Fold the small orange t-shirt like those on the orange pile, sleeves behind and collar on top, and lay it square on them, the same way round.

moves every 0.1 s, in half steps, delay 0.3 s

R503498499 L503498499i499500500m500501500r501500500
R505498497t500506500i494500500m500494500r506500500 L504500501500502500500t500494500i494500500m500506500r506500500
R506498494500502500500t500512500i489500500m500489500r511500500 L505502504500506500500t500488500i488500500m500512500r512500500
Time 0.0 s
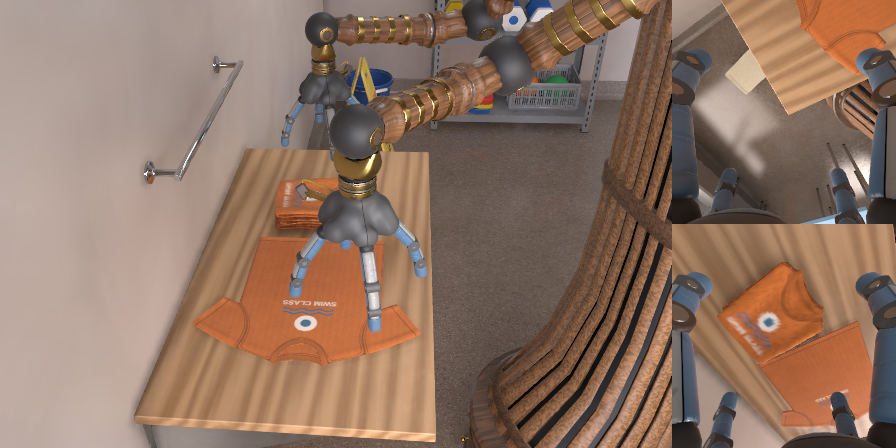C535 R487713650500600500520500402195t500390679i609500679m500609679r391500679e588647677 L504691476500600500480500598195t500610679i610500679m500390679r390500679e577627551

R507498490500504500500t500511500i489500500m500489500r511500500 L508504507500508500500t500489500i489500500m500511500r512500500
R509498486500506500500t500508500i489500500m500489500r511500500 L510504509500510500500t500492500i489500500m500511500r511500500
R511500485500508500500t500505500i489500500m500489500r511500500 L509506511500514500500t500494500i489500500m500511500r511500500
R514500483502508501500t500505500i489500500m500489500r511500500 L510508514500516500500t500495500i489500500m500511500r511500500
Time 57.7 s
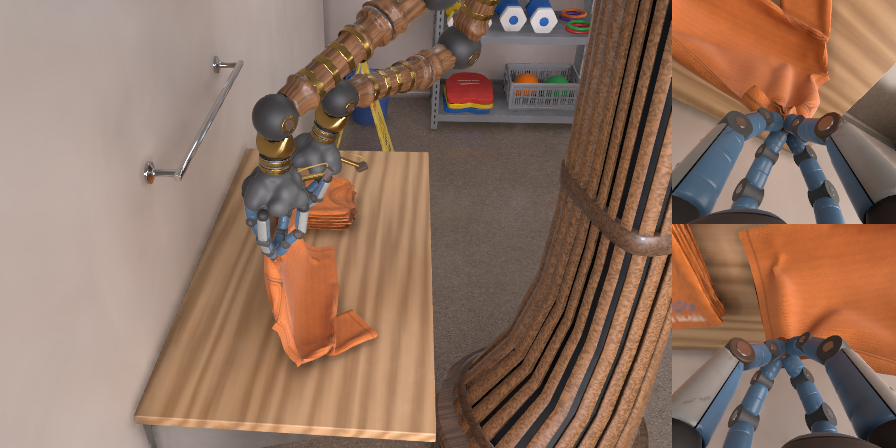C535 R471723590462593503429473435001t500489679i515501679m500510679r484500679e573658659 L464706523492600500594508468001t500512679i514501679m499491679r485500680e547595580

hold
hold
hold
hold
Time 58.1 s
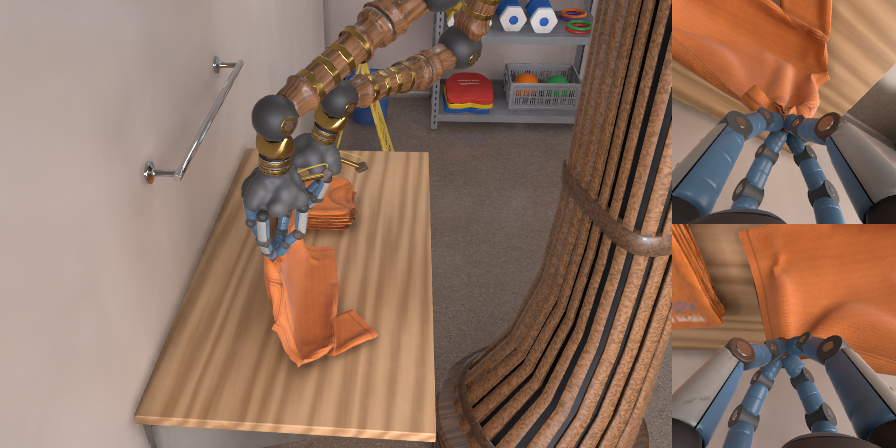C535 R470724590463593503428474435001t500489679i515501679m500510679r484500679e573658659 L463707523492600500594508468001t500512679i514501679m499491679r485500680e547596579

hold
hold
hold
hold
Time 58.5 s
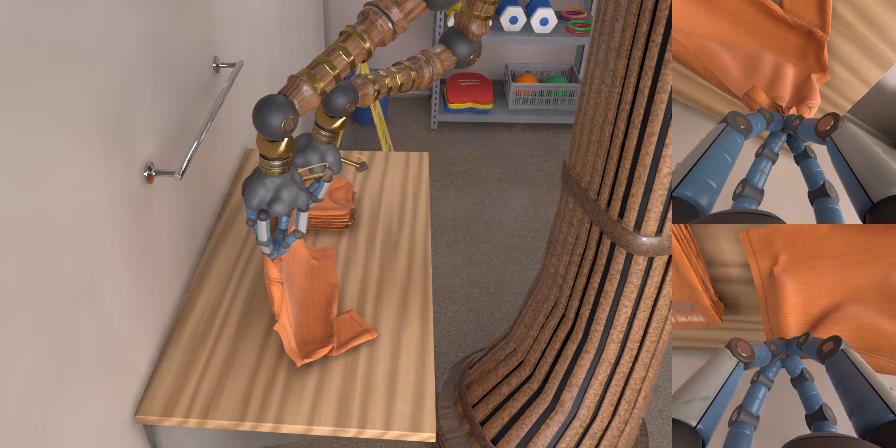C535 R471723590463593503428473435001t500489679i515501679m500510679r484500679e573658659 L463707523492600500594508468001t500512679i514501679m499491679r485500680e547595579

R503506499e496508499 L503506499e495510494
R504520499e496522499 L504520499e495524494
R504536499e497536497 L505536497e496540492
R503548499e497540497 L503548499e497548491
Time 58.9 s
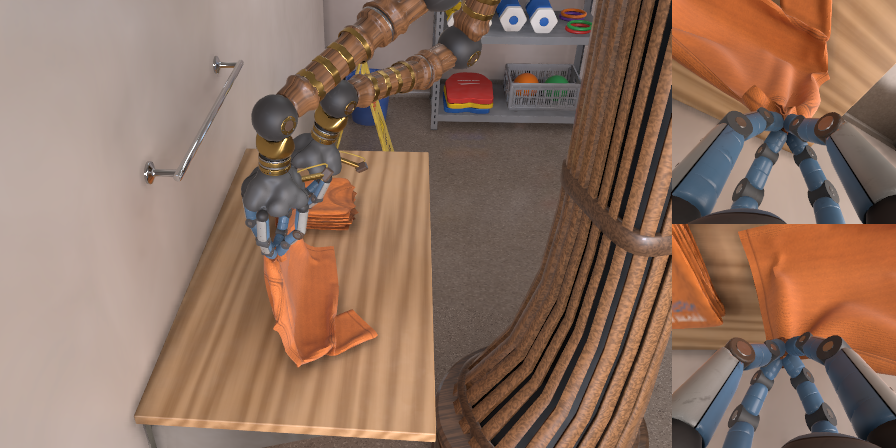C535 R470724590463593503428473435001t500489679i515501679m500510679r484500679e573659659 L463707523492600500594508468001t500512679i514501679m499491679r485500680e547596579

R503548499e497540497 L501550498e497550491
R503542499e497540497 L501542498e496544492
R503536499e496540499 L503534497e495540494
R503536499e494540498 L505536497e495542494
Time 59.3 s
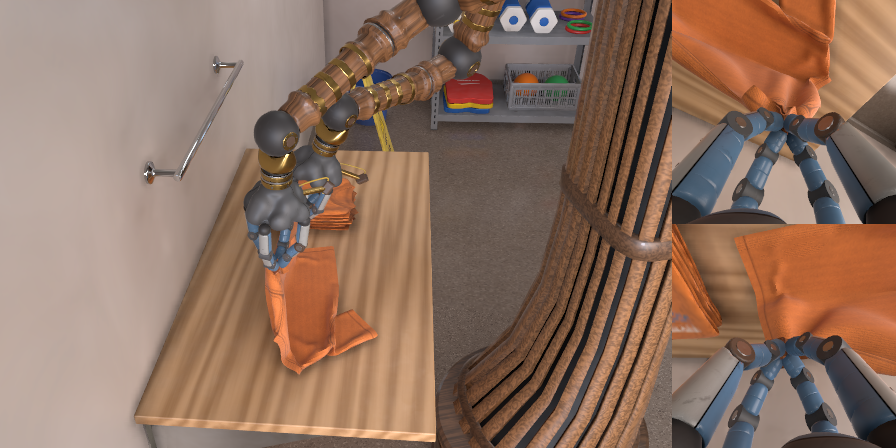C535 R470735590463593503428473435001t500489679i515501679m500510679r484500679e573667659 L463719523492600500594508468001t500512679i514501679m499491679r485500680e547606579

R504532499e494540498 L503534499e495540496
R504520499e494534500 L503522499e494530498
R503506499
hold
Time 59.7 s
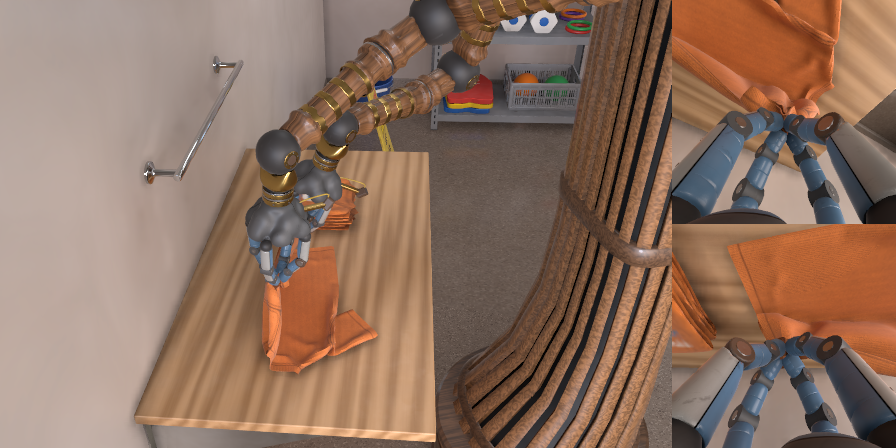C535 R470743590463593503428473435001t500489679i515501679m500510679r484500679e573676659 L463727523492600500594508468001t500512679i514501679m499491679r485500680e547614579

hold
hold
hold
hold
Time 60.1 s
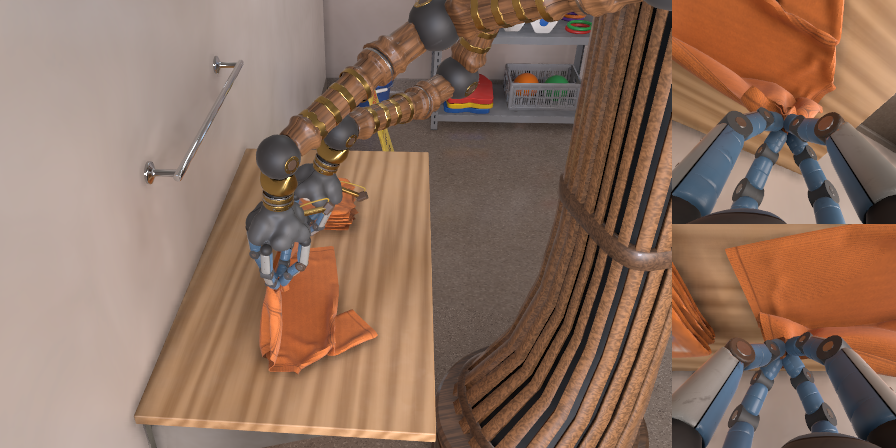C535 R470743590463593503428473435001t500489679i515501679m500510679r484500679e573678659 L463727523492600500594508468001t500512679i514501679m499491679r485500680e547615579

hold
L503498499
hold
hold
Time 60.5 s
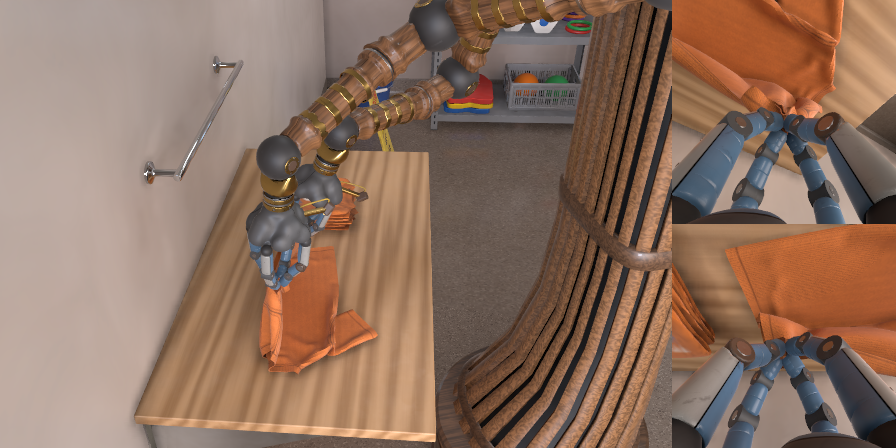C535 R470743590463593503428473435001t500489679i515501679m500510679r484500679e573678659 L463727523492600500594508468001t500512679i514501679m499491679r485500680e547615579

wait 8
R498498499 L498498499
R494498500 L492498500
R487498500501500498500 L487498500501500503500
R484498499 L484500499501500504500
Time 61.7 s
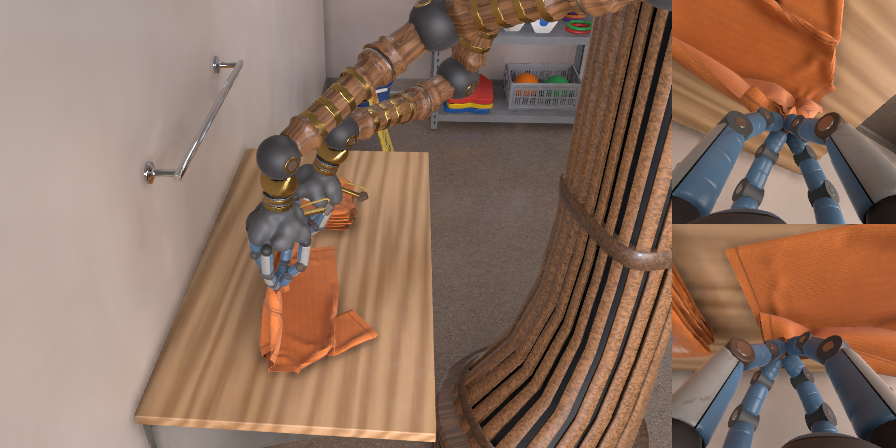C535 R470743590463593503428473435001t500489679i515501679m500510679r484500679e573678659 L463727523492600500594508468001t500512679i514501679m499491679r485500680e547615579

R479498500 L479500500500500506500
R474498502499500497500 L475500500500500506500
R472498502 L472498502502500507500
R472498502499500497500 L470498501502500507500
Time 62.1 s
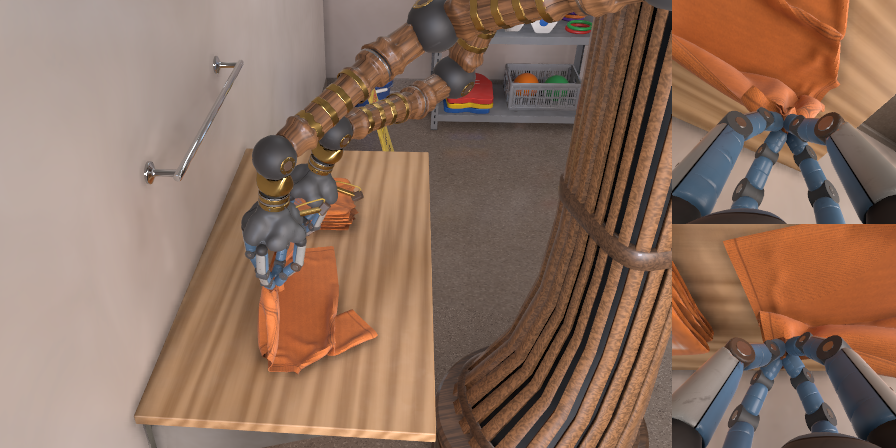C535 R466744590464593504428475435001t500489679i515501679m500510679r484500679e569677658 L458727523489599500594510468001t500512679i514501679m499491679r485500680e546616577

R470498501 L468500501500500506500
R470498501501500498500 L470500501500500506500e484500478
R472500502499498497500 L472500502502500507500e485496481
R474500502499498497500 L472500502502500507500
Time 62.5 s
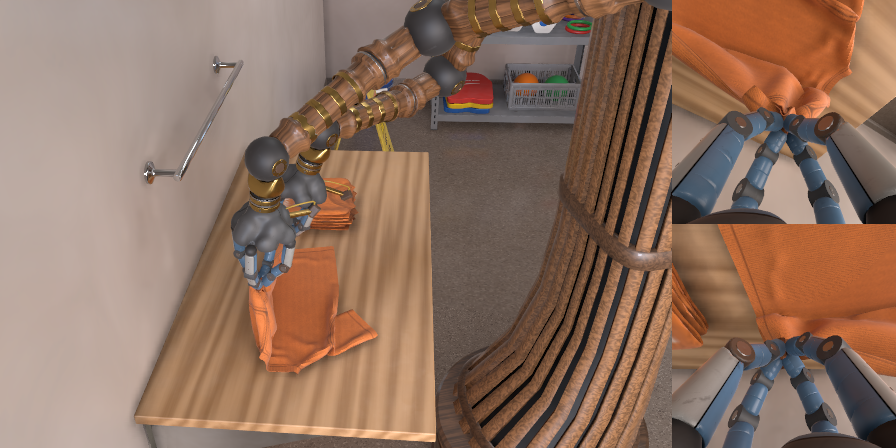C535 R459744591466594503427476436001t500489679i515501679m500510679r484500679e562675658 L451727523485599501594514468001t500512679i514501679m499491679r485500680e544617574

R476500503499500497500 L475502500500500506500
R475498500501500498500 L474502502502502507500
R476502503501500498500 L475502500501500509500
R477504501501500498500 L475506499500500508500
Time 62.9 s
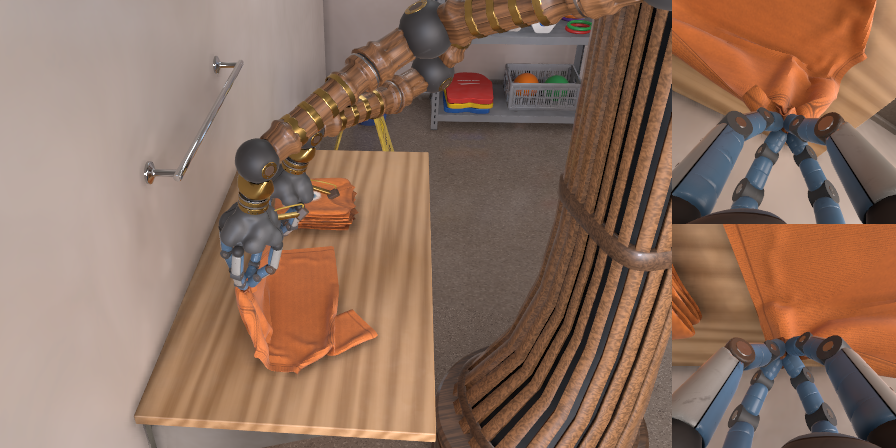C535 R453744592468595502427477435001t500489679i515501679m500510679r484500679e555672657 L444728524481598501593518468001t500512679i514501679m499491679r485500680e541617571

R477506501499500497500 L479510502500500506500
R477510501 L477512501502500507500
R479514502 L477516501501500509500
R479514502501500498500 L479518500501500509500
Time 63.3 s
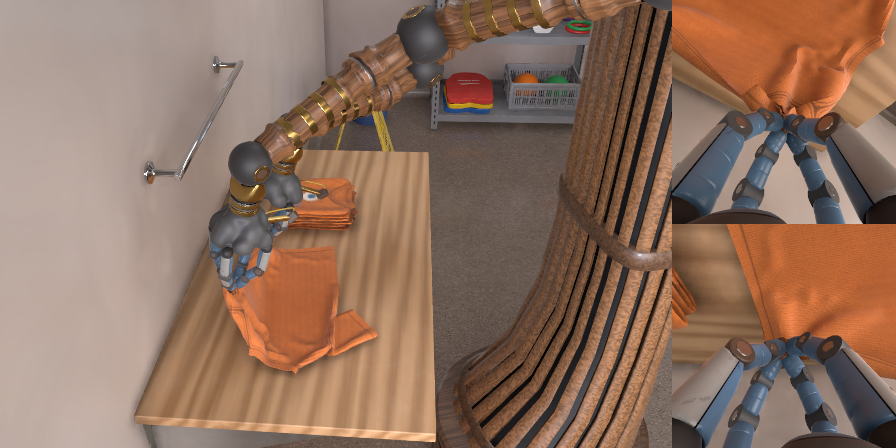C535 R448745592470595503427479435001t500489679i515501679m500510679r484500679e548669656 L439729525477597502592522468001t500512679i514501679m499491679r485500680e540618568

R480518502 L479520502501500509500e489512469
R481520500499500497500 L479524500e489512463
R481520500 L483526501500500506500e490516465
R483518501 L485522502501500509500
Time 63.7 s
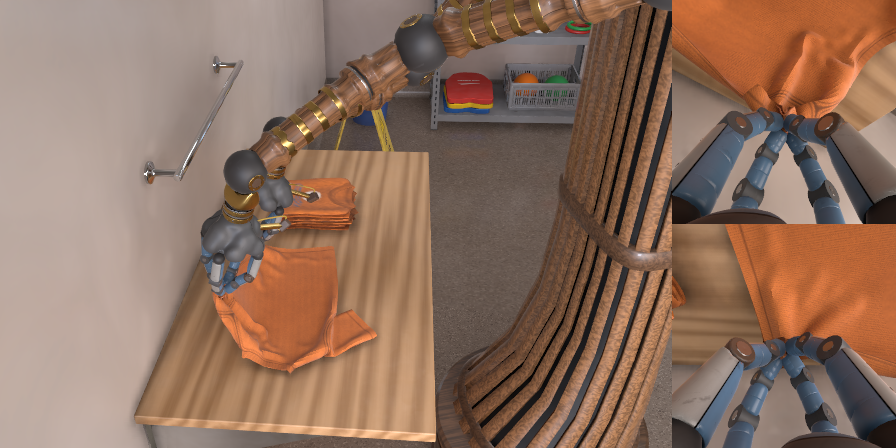C535 R442750593472596503426481436001t500489679i515501679m500510679r484500679e543666654 L432734525472596502591528468001t500512679i514501679m499491679r485500680e538621563

R487516500500500500500 L487518500
R491512501 L490514499501500504500
R494510500 L494512498501500504500
R498506499500500500500 L498508499
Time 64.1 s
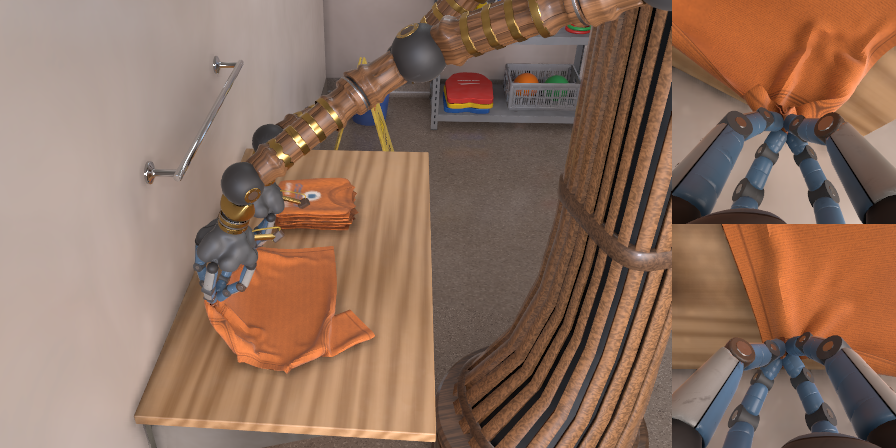C535 R438754593474596502426481436001t500489679i515501679m500510679r484500679e539664651 L428739526468595503590531468001t500512679i514501679m499491679r485500680e537624558

R501502498 L500502500
hold
R503498499
hold
